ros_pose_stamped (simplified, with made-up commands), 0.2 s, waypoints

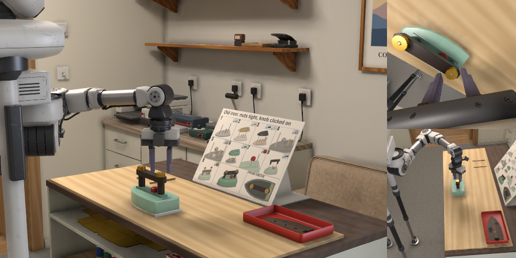R 629 6 148, -1 0 -100, 74 -68 0, 38. Base. Camera -355 -1483 580, 59 79 -17, 80 -60 0
pose: {position: {x: 0.6286, y: 0.0065, z: 0.1481}, orientation: {x: -0.916, y: -0.402, z: 0.004, w: 0.001}}
gripper: {position: 0.0381}
base: {forward: 0.0000, left: 0.0000, turn_left: 0.000}

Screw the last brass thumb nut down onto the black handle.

pose: {position: {x: 0.6014, y: 0.0059, z: 0.2227}, orientation: {x: -0.916, y: -0.402, z: 0.004, w: 0.001}}
gripper: {position: 0.0781}
base: {forward: -0.0002, left: 0.0002, turn_left: 0.000}
